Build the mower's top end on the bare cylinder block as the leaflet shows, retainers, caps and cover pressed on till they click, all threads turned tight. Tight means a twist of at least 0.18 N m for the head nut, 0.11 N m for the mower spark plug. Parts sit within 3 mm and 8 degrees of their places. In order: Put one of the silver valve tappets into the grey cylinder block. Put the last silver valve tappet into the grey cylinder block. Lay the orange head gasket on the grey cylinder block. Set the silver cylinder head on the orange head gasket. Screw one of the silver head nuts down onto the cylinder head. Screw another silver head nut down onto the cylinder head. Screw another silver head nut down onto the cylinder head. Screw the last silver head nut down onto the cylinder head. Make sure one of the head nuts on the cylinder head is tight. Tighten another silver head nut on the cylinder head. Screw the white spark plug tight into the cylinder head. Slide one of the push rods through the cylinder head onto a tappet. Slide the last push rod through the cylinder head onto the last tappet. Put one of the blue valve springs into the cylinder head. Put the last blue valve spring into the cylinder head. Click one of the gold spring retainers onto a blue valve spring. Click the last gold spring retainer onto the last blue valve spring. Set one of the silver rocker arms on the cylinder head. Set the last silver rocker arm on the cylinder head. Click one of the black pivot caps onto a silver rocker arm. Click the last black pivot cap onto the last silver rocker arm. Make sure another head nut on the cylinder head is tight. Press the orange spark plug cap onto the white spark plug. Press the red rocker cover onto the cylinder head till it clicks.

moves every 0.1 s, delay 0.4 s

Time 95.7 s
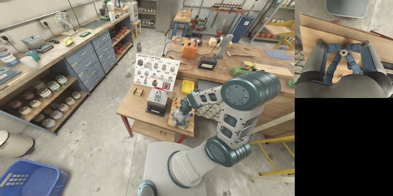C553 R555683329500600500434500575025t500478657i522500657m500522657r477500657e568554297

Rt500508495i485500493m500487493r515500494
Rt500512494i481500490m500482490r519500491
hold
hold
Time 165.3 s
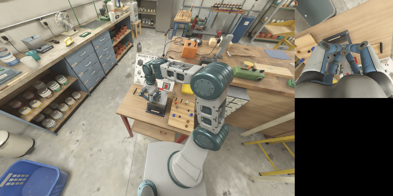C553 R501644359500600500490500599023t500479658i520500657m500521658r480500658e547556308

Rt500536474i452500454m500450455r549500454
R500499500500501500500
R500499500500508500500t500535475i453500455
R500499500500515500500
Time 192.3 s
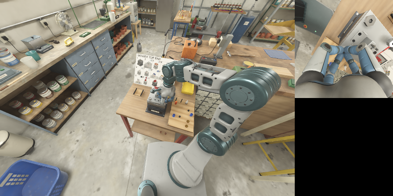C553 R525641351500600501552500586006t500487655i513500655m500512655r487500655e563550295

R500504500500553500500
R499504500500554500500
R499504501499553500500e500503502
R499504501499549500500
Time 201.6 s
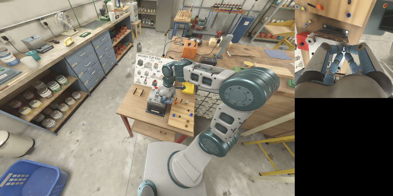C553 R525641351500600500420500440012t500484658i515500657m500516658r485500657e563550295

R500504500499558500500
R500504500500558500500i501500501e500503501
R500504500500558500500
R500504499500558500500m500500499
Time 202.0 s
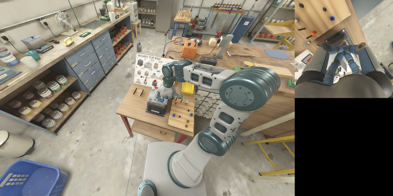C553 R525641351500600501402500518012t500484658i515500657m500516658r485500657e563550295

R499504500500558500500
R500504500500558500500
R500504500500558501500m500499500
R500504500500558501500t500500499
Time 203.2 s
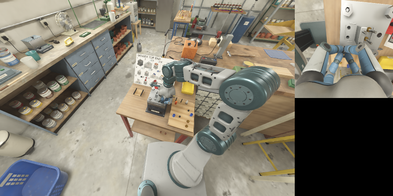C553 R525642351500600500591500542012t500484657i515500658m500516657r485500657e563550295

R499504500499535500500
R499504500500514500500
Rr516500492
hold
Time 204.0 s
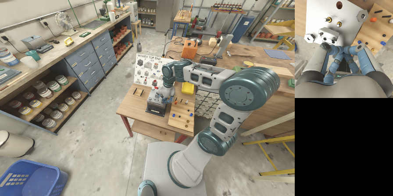C553 R525642351500600501575500434007t500487655i511500656m500513656r487500656e563550295

R500496500500456500500i508500502m500507502r492500502
R501499500500446500500m500506502r493500502
R500500500500443500500t500502501i499500501m500499501r501500501
R500500500500443500500t500503499i495500498m500495498r505500498
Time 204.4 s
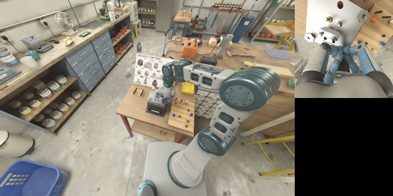C553 R525641351500600500579500439008t500486655i512500656m500513656r488500656e563550295

R500500500500443500500t500503500i497500500m500497500r503500500
R500500500500443500500t500504498i494500497m500493497r506500497
R501500500500443500500t500499501i501500501m500501501r499500501
R501500500500443500500t500503498i494500497m500494497r506500497
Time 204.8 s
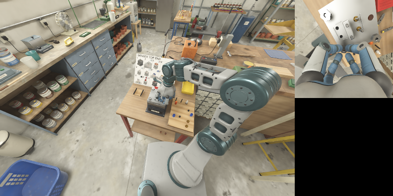C553 R525640351500600500599500514016t500483658i518500657m500518658r482500658e563550294

R500501500500443500500t500499501i502500501m500502501r498500501
R499501500500444499500i502500501m500502501r498500501
R499500500500444499500i503500502r497500502
R500500500500443500500
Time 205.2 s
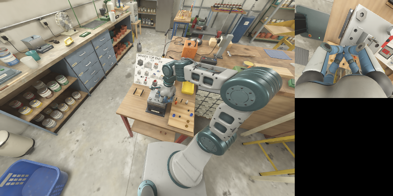C553 R526640351500600500555500583010t500485657i514500656m500514656r486500656e563550294

R500500500499443500500
R500500500500443500500
R500500500500443500500
R501500499500443500500
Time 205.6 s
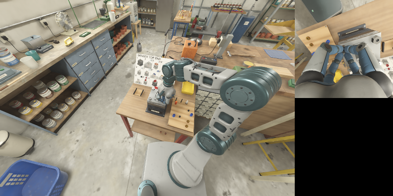C553 R525640351500600500475500597011t500485657i515500657m500515657r485500657e563550294

R500500500500443500500
R499500500500443499500
R500500500500443499500
R500500500500444500500
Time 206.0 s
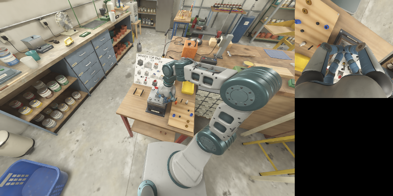C553 R526640351500600500411500545012t500485657i515500657m500515657r484500658e563550295

R500501500500448500500
R500505500500467500500
R500508500500491500500e501504501
R501505500501521500500
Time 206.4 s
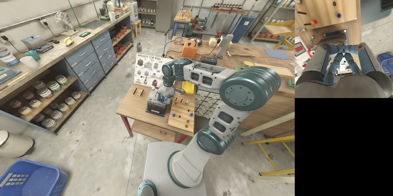C553 R525640351500600500407500463012t500485657i515500657m500515657r484500658e563550295

R501505500501545500500
R499505501500556500500
R499504500500558500500i501500501
R500504500500558501500
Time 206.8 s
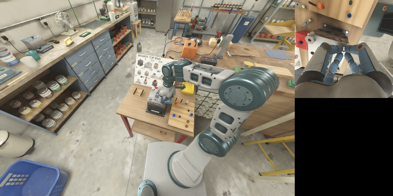C553 R525642351500600500425500434012t500485657i515500657m500515657r484500658e563551295

R500504501500558501500i502500501
R500504501500558500500m500501501
R500504500499558500500
R500504500499558500500
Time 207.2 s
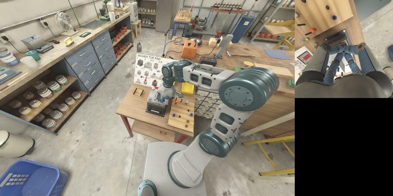C553 R525642351500600500400500507012t500485657i515500657m500515657r485500657e563551295

R500504500500558500500i502500502
R500504500500558500500
R500504500500558500500r499500501
R500504500500558500500e500503501
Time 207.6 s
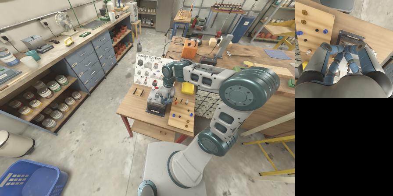C553 R526642351500600500439500579012t500484657i515500657m500515657r485500657e563550295

R500504500500559500500e501504500
R500504500500559500500
R500504500500558500500i502500501
R500504500500558500500
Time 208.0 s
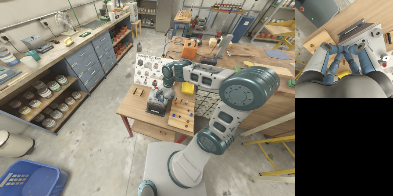C553 R525642351500600500518500598012t500484657i515500658m500515657r485500657e563550295

R500504500500558501500
R500504500500558501500i502500500
R500504500500558500500
R500504500499558500500
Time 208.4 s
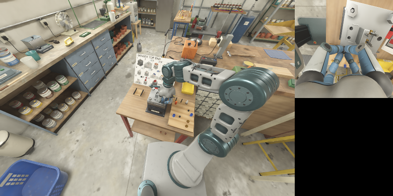C553 R525642351501600500586499551012t500485657i515500658m500516658r484500658e563551295

R500504500500554500500
R500504500500535500500
hold
hold
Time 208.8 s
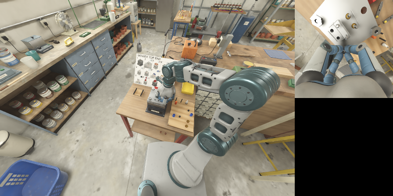C553 R525642351500600500595500470012t500485657i516500658m500516658r484500658e563550295

Rt500500501
R500503500t500496501i504500500m500505500r495500500
R500500500t500495501
R500496500500497500500t500494500i504500500m500506500r494500500
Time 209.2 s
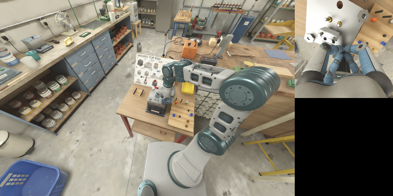C553 R525642351500600500576500435012t500485657i517500658m500516658r484500658e563550295

R500495500500478500500i501500500r497500500
R500497500500457500500t500500499i499500500m500501500r500500499
R499499500500446500500m500498500r501500500
R499500500500443500500t500505500i495500500m500495500r505500500
R500500500500443500500t500505500m500495500
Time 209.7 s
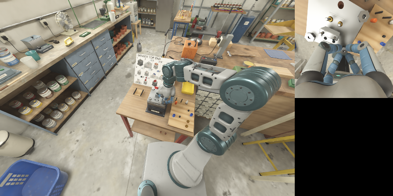C553 R526641351500600500580500440022t500479658i521500658m500521657r479500658e563550295

R501500500500444500500t500501499i498500499m500498499r501500499
R500500500500444500500t500504498i492500497m500493497r507500497
R500500500500443500500t500501500i499500500m500499500r501500500
R500500500500443500500t500504499i493500497m500494498r506500498
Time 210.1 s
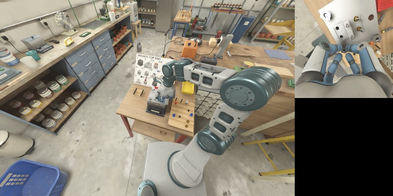C553 R525640351500600500599500514018t500482658i518500658m500519658r481500658e563550295

R500500500500444500500t500507497i489500495m500489495r511500495
R500500500500444500500t500510494i484500491m500484491r516500491
R500501500500443500500t500497502i505500502m500504502r496500502
R500501500500443500500
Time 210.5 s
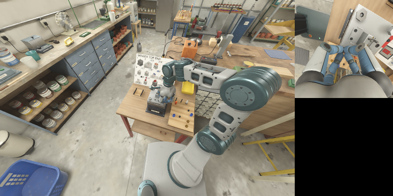C553 R525640351500600500556500583011t500485657i513500657m500514656r485500656e563550295

R500500500500444500500
R500500500500444500500
R500500500500443500500r499500501
R500500500500443499500e501504500
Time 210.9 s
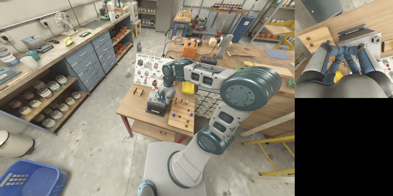C553 R525641351500600500475500597007t500487656i512500656m500513656r488500655e563550295

R500500500500444500500
R501500499500444500500
R500500501501443500500
R499500501500443500500
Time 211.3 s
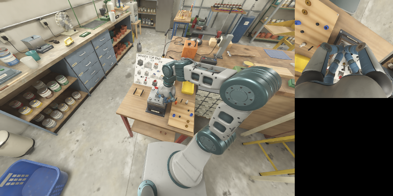C553 R525641351500600500411500547012t500484658i515500657m500515657r484500657e563550295

R500500500500444500500
R500500500500444500500
R500500500500443500500
R500500499500443500500
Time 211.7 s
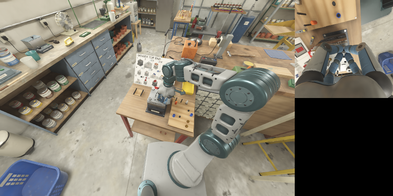C553 R525641351500600500406500465012t500484658i515500657m500516657r484500658e563551294

R500501500500447500500
R500504500501467500500
R500507500501492500500
R500505500500522500500
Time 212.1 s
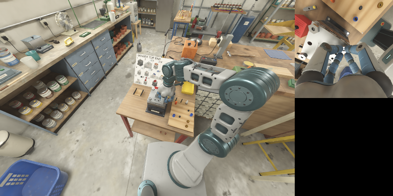C553 R525641351500600500463500407012t500484658i515500657m500516657r484500658e563551295

R500505500499545500500
R500504500500555500500i501500501
R500504500500558500500
R500504500500558500500
